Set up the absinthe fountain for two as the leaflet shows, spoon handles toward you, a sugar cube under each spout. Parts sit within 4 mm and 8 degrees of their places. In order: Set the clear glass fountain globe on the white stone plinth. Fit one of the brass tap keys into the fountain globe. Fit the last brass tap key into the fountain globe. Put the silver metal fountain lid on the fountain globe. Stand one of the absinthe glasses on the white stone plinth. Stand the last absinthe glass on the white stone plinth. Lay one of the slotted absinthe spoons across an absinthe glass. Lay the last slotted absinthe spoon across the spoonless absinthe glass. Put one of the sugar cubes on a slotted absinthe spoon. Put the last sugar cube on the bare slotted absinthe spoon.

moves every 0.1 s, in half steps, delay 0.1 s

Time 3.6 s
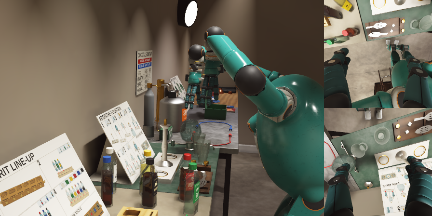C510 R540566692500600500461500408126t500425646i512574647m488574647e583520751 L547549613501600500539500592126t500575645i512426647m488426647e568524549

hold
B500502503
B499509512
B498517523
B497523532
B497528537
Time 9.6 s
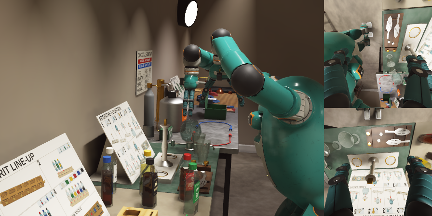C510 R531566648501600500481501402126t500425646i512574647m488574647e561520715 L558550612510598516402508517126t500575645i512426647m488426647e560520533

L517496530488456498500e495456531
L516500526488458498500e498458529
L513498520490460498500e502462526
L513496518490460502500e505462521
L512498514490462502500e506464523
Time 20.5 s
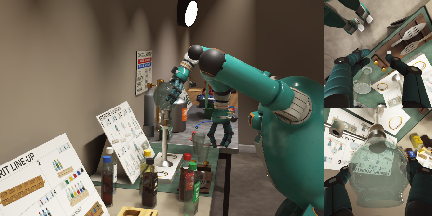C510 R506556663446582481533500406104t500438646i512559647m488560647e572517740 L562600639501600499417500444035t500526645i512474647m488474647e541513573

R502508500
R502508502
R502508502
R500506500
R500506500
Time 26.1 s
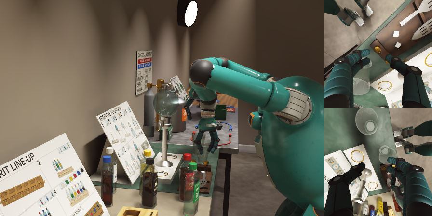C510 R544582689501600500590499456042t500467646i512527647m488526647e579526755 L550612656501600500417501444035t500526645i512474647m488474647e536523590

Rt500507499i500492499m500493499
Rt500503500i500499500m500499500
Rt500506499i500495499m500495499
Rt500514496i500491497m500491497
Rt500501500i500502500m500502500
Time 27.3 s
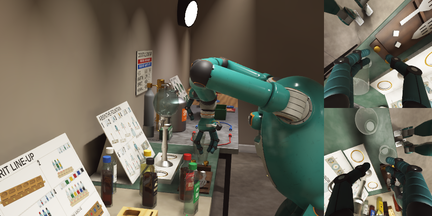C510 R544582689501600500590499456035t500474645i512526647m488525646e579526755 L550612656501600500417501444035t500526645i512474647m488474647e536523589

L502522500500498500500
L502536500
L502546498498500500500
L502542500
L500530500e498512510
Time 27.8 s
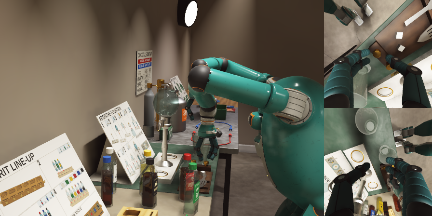C510 R544582689501600500590499456035t500474645i512526647m488525646e579526755 L551622656501600499418500443035t500526645i512474647m488474647e534529592

L500522500
L500512500
L500506500
hold
hold
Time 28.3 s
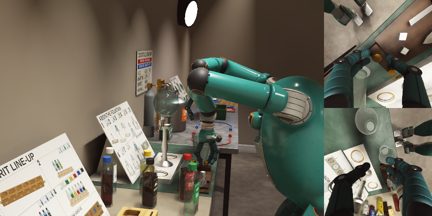C510 R544582689501600500590499456035t500474645i512526647m488525646e579526755 L551625656501600499418500443035t500526645i512474647m488474647e534530593

Lt500496500i500505500m500505500
hold
Lt500496500i500505500m500505500
Lt500496500i500505500m500505500
Lt500496500i500505500m500505500
Lt500496500i500505500m500505500
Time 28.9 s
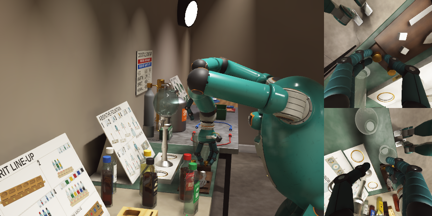C510 R544582689501600500590499456035t500474645i512526647m488525646e579526755 L551625656501600499418500443021t500520645i512482647m488482647e534530593

Lt500496500i500505500m500505500
Lt500496500i500505500m500505500
Lt500496500i500506500m500505500
Lt500501500i500501499m500506499
Lt500494498i500506498m500505498
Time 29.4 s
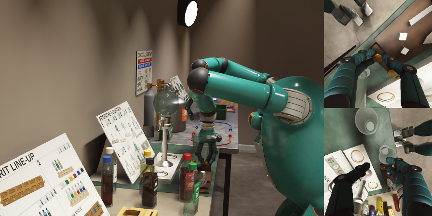C510 R544582689501600500590499456035t500474645i512526647m488525646e579526755 L551625656501600499418500443015t500518646i512485647m488487647e534530593

Lt500487495i500510496m500509496
Lt500483493i500512495m500510495
Lt500487494i500509496m500508496
Lt500487495i500511496m500508497
L500500500
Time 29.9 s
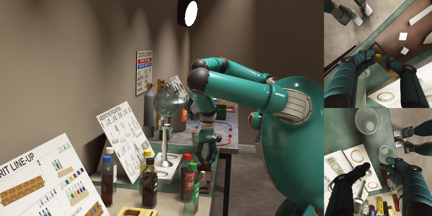C510 R544582689501600500590499456035t500474645i512526647m488525646e579526755 L551625656501600499418500443012t500515645i512486647m488487646e534530593

Lm500509497
L500498500
L500490500
L500480500
L500474500
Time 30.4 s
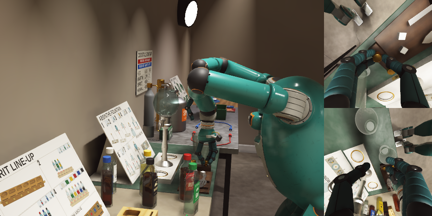C510 R544582689501600500590499456035t500474645i512526647m488525646e579526755 L551623656501600499418500443012t500515645i512486647m488487646e534529593

L500472500
L500470498
L495468497
L485462492500506500500
L472450486500510500500
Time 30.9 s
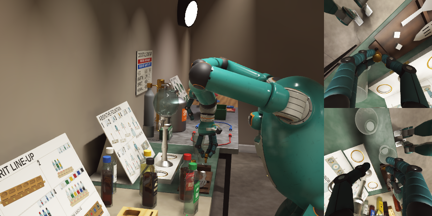C510 R544582689501600500590499456035t500474645i512526647m488525646e579526755 L549614655500600500417500445012t500515645i512486647m488487646e535524589

L458432478500514500500
R500500498 L447418472500520500500
R498500488 L440410469500522500500e519464451
R494504477 L438406467500522500500m500510496
R492522465 L438406467498522500500
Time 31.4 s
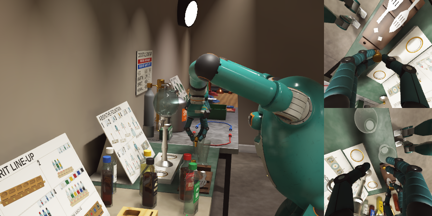C510 R543583686501600500590499456035t500473645i512526647m488525646e577526753 L533588647500600500407500462011t500515645i512486647m488487646e540515575

R489542455 L438406467498522500500
R487562443 L435408470500522500500t500485494i500513495m500511496
R486574435 L429414473500524500500t500483492i500515494m500512495
R488578433 L416428483500524500500m500513495
R486574435e463536443 L408444492498522500500
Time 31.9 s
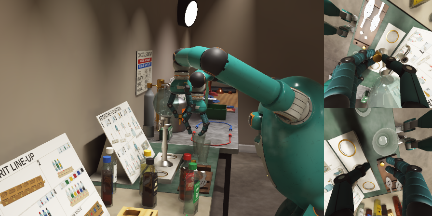C510 R540601669501600501590499456035t500473645i512526647m488525646e566535740 L512565640501600500401501483011t500515645i512486647m488488646e542512571

R487564445e472528450 L417466499498518500500
R491550457 L436484502500514502500
R495534470 L464504502500508502500
R497518482 L488514500t500486494i500514495m500511496
R499508494 Lt500487495i500512496m500509497
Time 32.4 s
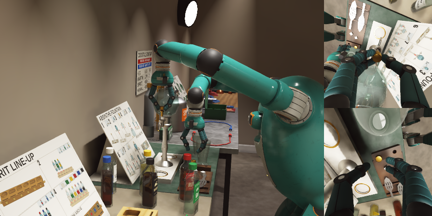C510 R538611660501600500590499456035t500473645i512526647m488525646e560541730 L500564639501600500400501492011t500515645i512486647m488488646e540513577

Lt500488495i500511496
hold
R500500500
hold
L500500500
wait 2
R500516500500500502500 L500508502
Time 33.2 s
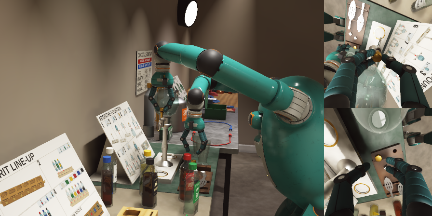C510 R538612660501600500590499456035t500473645i512526647m488525646e560542730 L501564639500600500400500492011t500515645i512486647m488487647e540513577

R500534500 L501518504
R500546500 L501522504498500500500
R498548500 L500520502
R500538500 L500520500
R500522500 L500518500
